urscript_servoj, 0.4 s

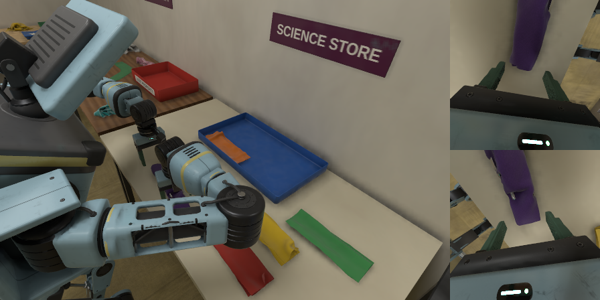R joints 117 36 -97 126 80 -79 19, 393 -101 57, 5 8 -100, 95 -30 2, 80. L joints 115 39 -95 118 85 -80 -17, 428 121 57, -1 -10 -100, -99 12 0, 78. Torso joints 369. Base. Camera 119 -638 714, 53 58 -62, 75 -66 2
servoj([2.0335, 0.6320, -1.6961, 2.2035, 1.3883, -1.3859, 0.3253]) # right
rq_move(70) # right
servoj([2.0092, 0.6770, -1.6516, 2.0643, 1.4819, -1.3927, -0.3032]) # left
rq_move(75) # left
set_torso([0.369])
set_base([0.000, 0.000, 0.0000])

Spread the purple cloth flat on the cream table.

servoj([2.0106, 0.6351, -1.7406, 2.1778, 1.3615, -1.3422, 0.3122]) # right
servoj([1.9690, 0.6556, -1.6772, 2.0393, 1.4286, -1.3639, -0.2975]) # left
set_torso([0.367])
set_base([0.000, 0.000, -0.0001])
